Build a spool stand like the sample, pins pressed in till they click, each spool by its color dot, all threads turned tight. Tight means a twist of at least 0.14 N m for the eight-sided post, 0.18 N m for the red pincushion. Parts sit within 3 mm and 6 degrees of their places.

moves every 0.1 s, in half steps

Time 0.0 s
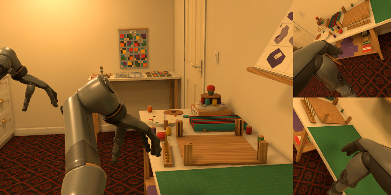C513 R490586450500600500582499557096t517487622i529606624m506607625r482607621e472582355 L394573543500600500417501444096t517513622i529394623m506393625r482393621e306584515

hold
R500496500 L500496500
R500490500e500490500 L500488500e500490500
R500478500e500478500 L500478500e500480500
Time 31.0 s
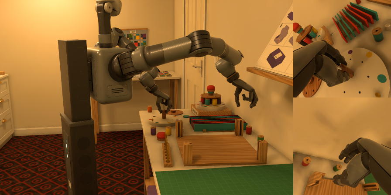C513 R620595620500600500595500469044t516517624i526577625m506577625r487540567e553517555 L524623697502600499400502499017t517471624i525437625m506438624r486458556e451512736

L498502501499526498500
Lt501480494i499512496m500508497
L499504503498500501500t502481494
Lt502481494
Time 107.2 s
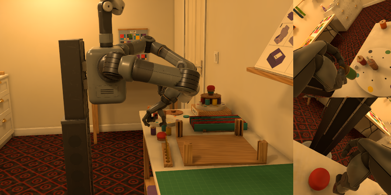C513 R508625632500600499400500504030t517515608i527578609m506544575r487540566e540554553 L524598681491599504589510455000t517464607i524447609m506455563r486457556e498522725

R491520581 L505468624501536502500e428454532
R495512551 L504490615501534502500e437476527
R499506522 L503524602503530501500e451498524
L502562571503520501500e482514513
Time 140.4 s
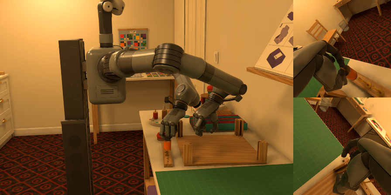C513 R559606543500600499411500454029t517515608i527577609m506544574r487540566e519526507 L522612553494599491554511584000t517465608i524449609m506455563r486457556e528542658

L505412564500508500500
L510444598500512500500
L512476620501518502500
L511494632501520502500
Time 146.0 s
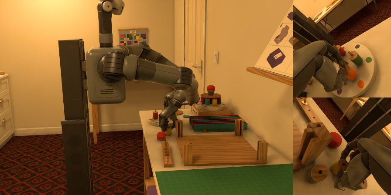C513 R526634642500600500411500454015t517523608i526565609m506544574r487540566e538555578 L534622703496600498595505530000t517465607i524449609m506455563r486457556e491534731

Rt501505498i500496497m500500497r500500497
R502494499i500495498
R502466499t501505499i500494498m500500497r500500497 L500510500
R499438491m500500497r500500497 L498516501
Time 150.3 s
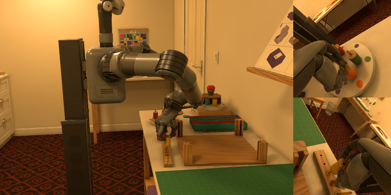C513 R520621564498600498421497439013t517525608i526565609m506544564r487542557e523533510 L534624703495600498595505529000t517465608i524449609m506455563r486457556e492534731

R497556499
R499544498
R499524498 L500500500
hold
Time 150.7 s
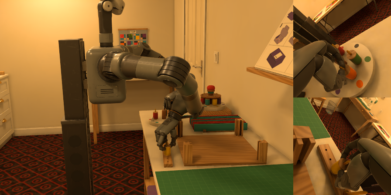C513 R520630564497600498421497439013t517525608i526565609m506544564r487542557e525538512 L534624703495600498595505530000t517465608i524449609m506455563r486457556e492535731

hold
Rt500503499i499494497m500501499r500501499 Lt501495497i499504497
R500500500500498500500t500501500i500498499m500501500r500501500 L500498500500498500500t501498499i500502499
Rt500499500i500501500m500499500r500499500 Lt500501500i500499500
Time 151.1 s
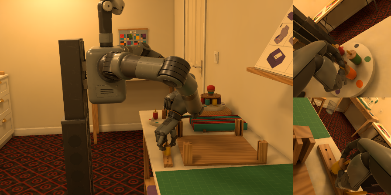C513 R520630564498600498421497439013t517525608i526566609m506545564r486543557e525538512 L534624703495600498595505530000t516465607i524449609m506455563r486457556e492535731

R500496500t500498500i500501500m500499501r500499501 L499492498t500502500i500499500
R500472500t500497500i500501500 L499466498t500502500i500498500
R506444499500502500500t500497500i500502500 L502436499t500502500i500498500
R528422493500506500500t500494501i500507500m500500501r500500501 L500406496t501505500i501493500m500500502r500501502
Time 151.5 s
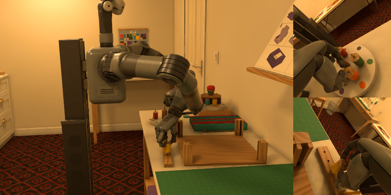C513 R521624564498600498421497439017t517522608i526568609m506544564r487542557e524535510 L534617703496600498595505530000t516468608i524447609m506455563r486457556e490531732

R556418486500512500500t500492501i501510500m500500505r500499505 L497392483498498501500t501503500i501492500m500501506r500501505
R588438477499522498500t500494500m500500506r500498506 L494416446498494501500t501500500m500502507r500502506
R610466471501528497500m500500506r500499506e499482503 L493456407499490503500m500501507r500502506
R623482468502530499500m500500505r500500504e508490509 L492490382500488504500m500500505r500501505
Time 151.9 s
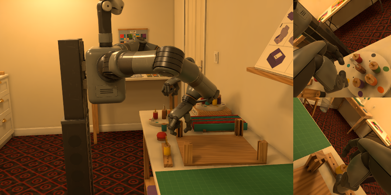C513 R537610560499600499413498451029t517515608i527577609m506544570r487540563e521528508 L533600692496600498594505534005t517470608i525439609m506457571r487460563e487526732

R623486468502530499500m500500504r500500503 L491510376499486503500t500499500m500499504e541508479
R619484470499530498500 L489518373498486501500r500500502
R613482472498528497500 L487518374498486501500
R591488478500522496500m500500501 L485522375498486501500r500500501
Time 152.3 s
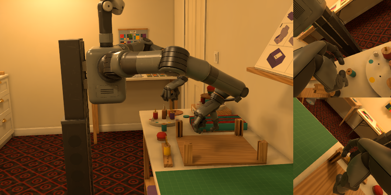C513 R563607553499600500404499471029t517515608i527578609m506544574r487540566e526529513 L531602665494600497590506543005t517469608i525439609m506456575r487460566e497528727

R566492483501516497500 L487520374498486501500
R534498492499510498500 L488520371498486501500
R510500497 L489520373498486501500e559520443
L486520372498486501500
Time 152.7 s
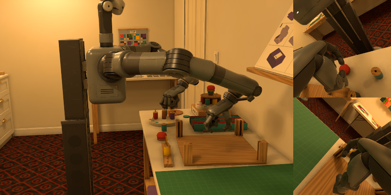C513 R572606551499600500402499479029t517515608i527578609m506544575r487540566e528531516 L528606638493600497585507552005t517469608i525439609m506456575r487460567e510533716

L487520374497486499500
L489522373497486499500
L489522373497486499500
L489520373497486499500
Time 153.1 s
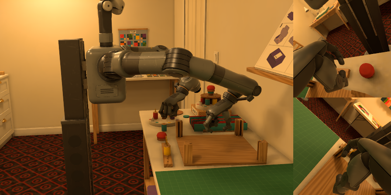C513 R572606551500600500402500479029t517515608i527578609m506544575r487540566e528531516 L526610611493600496580508560005t517469608i525439609m506456575r487460567e521539701

L488520371497486499500
L488520371497486499500
L489520373497486499500
L488520375497486499500
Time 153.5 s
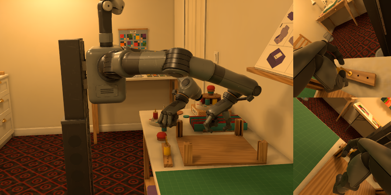C513 R572606551500600500402500479029t517515608i527578609m506544575r487540566e528531516 L524614584493600495574509567005t517469608i525439609m506456575r487460567e527544681

L488520380497488499500
L491516401497490499500
L493512428497492499500
L498508460497494499500
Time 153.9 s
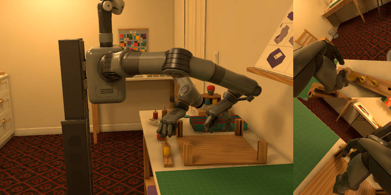C513 R572606551500600500402500479029t517515608i527578609m506544575r487540566e528531516 L522618563492599493568510572005t517469608i525439609m506456575r487460567e528548663

hold
hold
R501498502
L500502500t500501500i500499500
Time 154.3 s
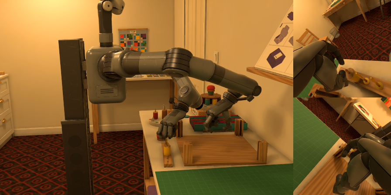C513 R572606551500600500402500479029t517515608i527578609m506544575r487540566e528531516 L522618562493599493568510573005t517469608i525439609m506456575r487460567e528549662

R500500500 L498514497
L497528495
L496532498
L500530500
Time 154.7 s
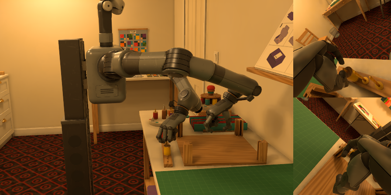C513 R572606551500600500402500479029t517515608i527578609m506544575r487540566e528531516 L521623561493599492567511573006t517470608i525438610m506456575r487460567e527552660

L500518500
hold
hold
Lt500497500i500504500
L501500502t500495500i499506500
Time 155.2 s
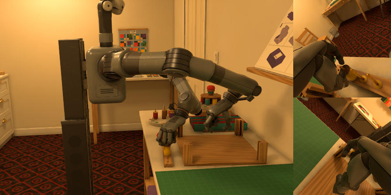C513 R572606551500600500402500479029t517515608i527578609m506544575r487540566e528531516 L521625561493599492568510573006t517469608i525439610m506456575r487460567e527553660

Lt500495500
Li499506499
Lt500497500i499506499
Lt500497500
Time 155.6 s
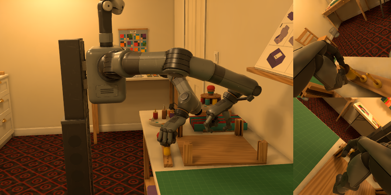C513 R572606551500600500402500479029t517515608i527578609m506544575r487540566e528531516 L521625561493599492568510573000t517464608i525446609m506456575r487460567e527553660

Lt500500499i500501499
Lt501498497i500502497m500500498r500500498
Lt502495496i500505496m500500497r500500497
Lt501495497m500500497
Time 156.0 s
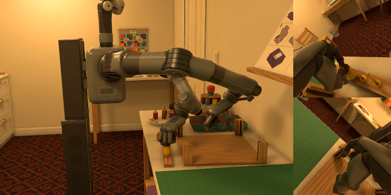C513 R572606551500600500402500479029t517515608i527578609m506544575r487540566e528531516 L521625561493599493568510573000t517464607i524447608m506456573r487460565e527553660

Lt501495498m500500497r500500497
L498500501m500500497r500500497
L498502501m500500497r500500497
Lm500500497r500500497
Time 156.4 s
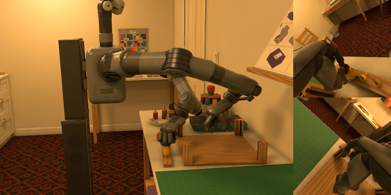C513 R572606551500600500402500479029t517515608i527578609m506544575r487540566e528531516 L521625561493599493568510573000t517464607i524447608m506456569r487460561e527553660

L499498498
L499482498m500500497r500499497
L500462500
L501438502m500500497
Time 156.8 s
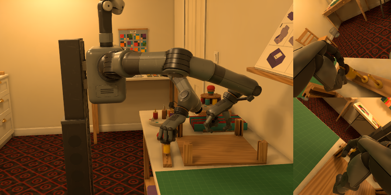C513 R572606551500600500402500479029t517515608i527578609m506544575r487540566e528531516 L521622561493599492567510573000t517464607i524448608m506456566r487459558e527551661

L499418503m500499498r500499499
L500398512
L501396530500502500500
L504428567500512500500
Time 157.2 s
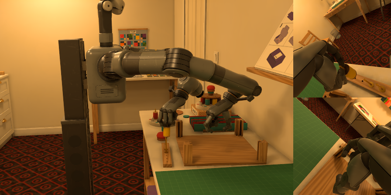C513 R572606551500600500402500479029t517515608i527578609m506544575r487540566e528531516 L521602564493599492568510573000t517464607i524448608m506455564r487458557e529539666

L506470603501524502500
L506500623501528502500
R500500507 L507514628499528503500
R491500528500502500500 L506520626501526502500
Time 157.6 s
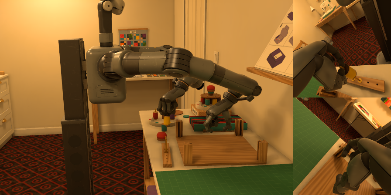C513 R572606552500600500402500479029t517515608i527578609m506544575r487540566e528531516 L523599588492599493580511559000t517464607i524448608m506455564r487458557e527537684

R479502556500508500500 L506520626501526502500
R468502585500512500500 L506518626501528502500
R463502607500516500500 L506520626501528502500
R459504616500518500500 L507520628503526501500
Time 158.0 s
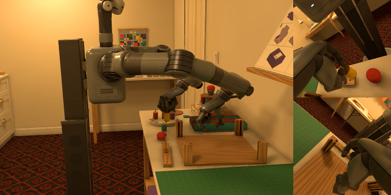C513 R566606568500600500401500487029t517515608i527578609m506544575r487540566e531532520 L524602614491599494590511543000t517464607i524448608m506455564r487458557e521537701

R459504616502516499500 L507520628503526501500
R460504618502516499500 L507520628501528502500
R460504618500518500500e525510548 L503520625501528502500e459486554
R460504618500518500500e525510555 L506520626503526501500e459482549
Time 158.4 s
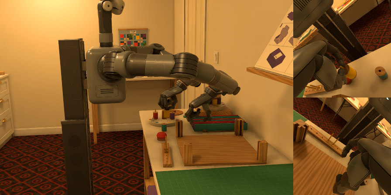C513 R557607593500600499400500500029t517515608i527578609m506544575r487540566e536536530 L525606641490599496596511525000t517464607i524448608m506455564r487458557e512535714

R460504618502518499500e521514557 L507518628503526501500e457482546
R459504616503516501500e518514559 L506518626501526502500
R459504616503516501500 L506520626501526502500
R461508617502520499500 L505522622503526501500
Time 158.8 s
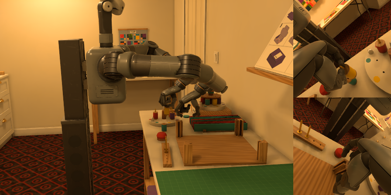C513 R548608618500600499401500512029t517515608i527578609m506544575r487540566e541539543 L526610668490599498599510507000t517464607i524448608m506455564r487458557e502532723

R464520613502522499500 L506524610503524501500
R471552586502514499500 L502534571501516502500
R479584556 L500542532
R492586526 L501530509
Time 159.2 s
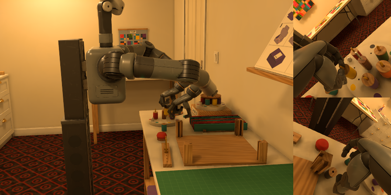C513 R541618637500600499402500522029t517515608i527578609m506544575r487540566e542546557 L526616684489599500599511495000t517464607i524448608m506455564r487458557e498533726

R500568504 L501512502
R501536497
R499512498
hold
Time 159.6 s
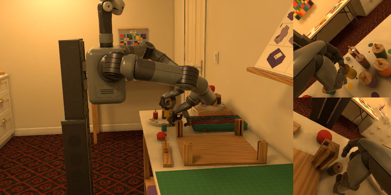C513 R541628638500600500403500522029t517515608i527578609m506544575r487540566e541551559 L527618684489599500599511495000t517464607i524448608m506455564r487458557e498534726

hold
hold
R500512500 L499500498501500497500
R498524501 L499500498500500496500
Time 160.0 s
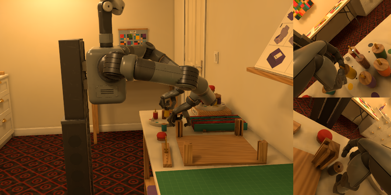C513 R541629638500600500403500522029t517515608i527578609m506544575r487540566e541552560 L527618684490599501599510495000t517464607i524448608m506455564r487458557e498533726

R497530499 L500502500499500494500
R500526500 L502502499499500494500
R500516500 L501502497500500496500
L501502497500500496500
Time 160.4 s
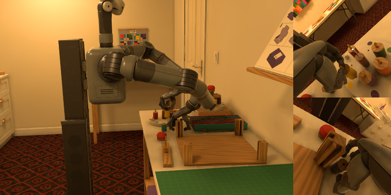C513 R541634638500600500402500522029t517515608i527578609m506544575r487540566e540555561 L527618684494600500600506495000t517464607i524448608m506455564r487458557e497533727

L501504497500500496500
L500506500500500496500
L500510500
L500514500
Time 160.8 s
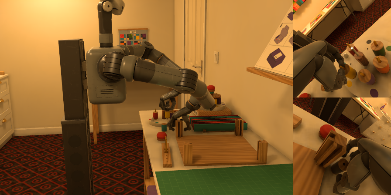C513 R541634638500600500402500522029t517515608i527578609m506544575r487540566e540555561 L527620684496600500600504495000t517464607i524448608m506455564r487458557e497533727

L500516500
L500516500
L499510498
hold
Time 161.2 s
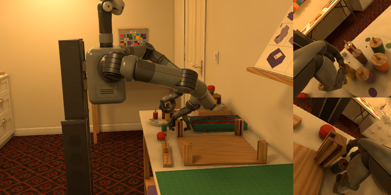C513 R541634638500600500402500522029t517515608i527578609m506544575r487540566e540555561 L527623683496600500600504495000t517464607i524448608m506455564r487458557e498535727

hold
hold
Rt500505500i499496500 Lt502494498i500504499r500499499
hold
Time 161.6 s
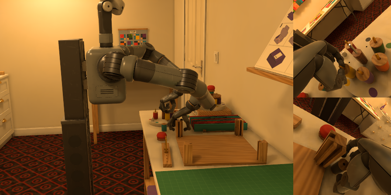C513 R541634638500600500402500522026t517517608i527576609m506544575r487540566e540555561 L527623683496600500600504495000t517464607i524447608m506455564r486457556e498535727

Ri499495500
Rt500503500i499495500
Rt500503500i499495500
Ri499495500
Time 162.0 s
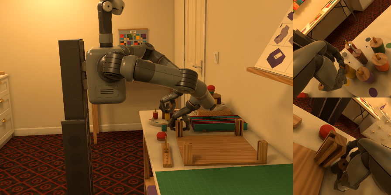C513 R541634638500600500402500522019t517521608i526569609m506544575r487540566e540555561 L527623683496600500600504495000t517464607i524447608m506455564r486457556e498535727

Rt500503500i499495500
Rt500503500i499495500
Rt500503500i499494500
Rt500500499i500498499
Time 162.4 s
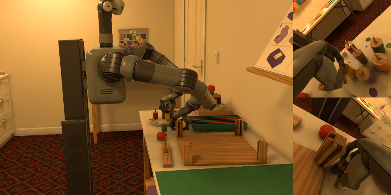C513 R541634638500600500402500522014t517523608i526565610m506544575r487540566e540555561 L527623683496600500600504495000t517464607i524447608m506455564r486457556e498535727

Rt501502499i500497498m500500498r500500499
Rt501505498i500496497m500500497r500500497
R500486500i500495497m500500497 L499506503
R500458500t501506498i500493497m500500497r500500497 L499510503
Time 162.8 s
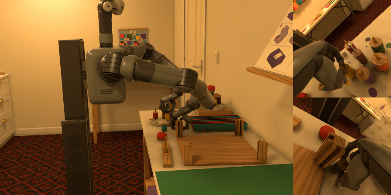C513 R541632638500600500402500522013t517525608i526565609m506544572r487540564e540554560 L527623684496600500600504495000t517463607i524447608m506455564r486457556e498535727

R500426500m500500497r500500497 L498514501
R501398502m500500497r500500497 L498518501
R498388492500498500500m500500497r500500497 L499520503
R492390474498494501500 L499524503
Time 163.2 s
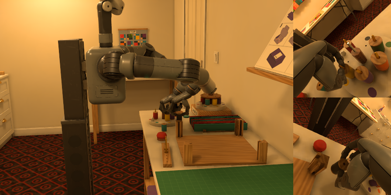C513 R540610637501600500402501521013t517525608i526565609m506544568r487540560e542544556 L527625684497600500600503495000t517463606i524447608m506455564r486457556e498536727

R483420443499482503500m500500497r500501497 L499520503
R472460412501464502500 Lt501495499i499506498
R468490392499454503500m500500497
R466504386498452501500m500501498r500501499
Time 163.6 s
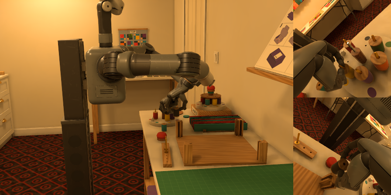C513 R534602617501600501400501495013t517525608i526565609m506544565r487541557e541536543 L527625684497600500600503495000t517464606i524447608m506455564r486457556e498536727

R465508384498454501500
R463508383499456503500e470476425
R463506383499456503500
R463506383498454501500
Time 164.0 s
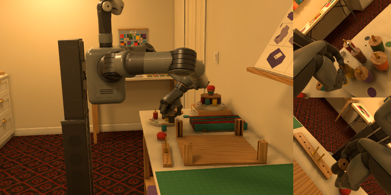C513 R526603592501600502407501463013t517525608i526565609m506545564r487542557e534531526 L527625684497600500600503495000t517464606i524447608m506455564r486457556e498536727

R466508388497454502500
R469512398498458504500
R476522422498468504500
R488536459498484501500
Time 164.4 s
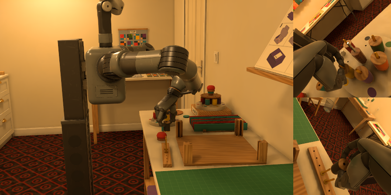C513 R520607573500600501420501440013t517525608i526565609m506545564r487542557e525528513 L527625684497600500600503495000t517464606i524447608m506455564r486457556e498536727

R496534486
R502520499 L499518503
hold
hold
hold
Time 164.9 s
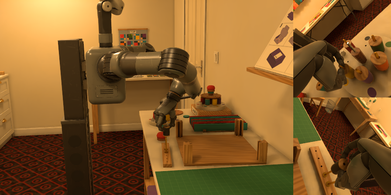C513 R520610572500600501420500440013t517525608i526565609m506545564r487542557e525530512 L527625684497600500600503495000t517464606i524447608m506455564r486457556e498536727

hold
hold
R504500502
R505500504
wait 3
L499522503
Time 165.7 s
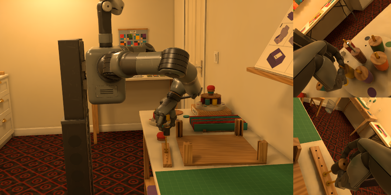C513 R520610572500600501420500440013t517525608i526565609m506545564r487542557e525530512 L527625684497600500600503495000t517464606i524447608m506455564r486457556e498536727

L500524504
hold
L500522504
R504500502 L500516504
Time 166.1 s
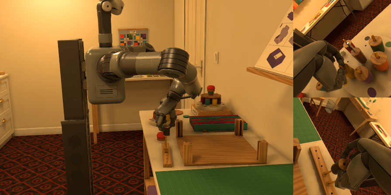C513 R520610572500600501420500440013t517525608i526565609m506545564r487542557e525530512 L527625684497600500600503495000t517464606i524447607m506455564r486457556e498536727

L500508504
L502500503
L501494502
L501494502
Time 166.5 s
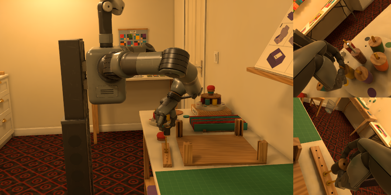C513 R520610572500600501420500440013t517525608i526565609m506545564r487542557e525530512 L527624684496600500600503495000t516464607i524448609m506455564r486457556e498536727

hold
hold
hold
R497504499498500501500
R496510498497500502500
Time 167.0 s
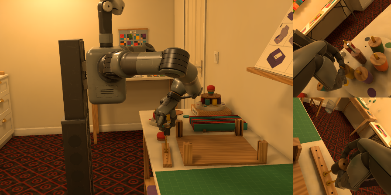C513 R520610572499600500420500440013t517525608i526565609m506545564r487542557e525530512 L527624684496600500600504495000t516464607i524448609m506455564r486457556e498535727

R496516498497500502500 Lt502493497i500506496
R497524499
R500534500
R500544500
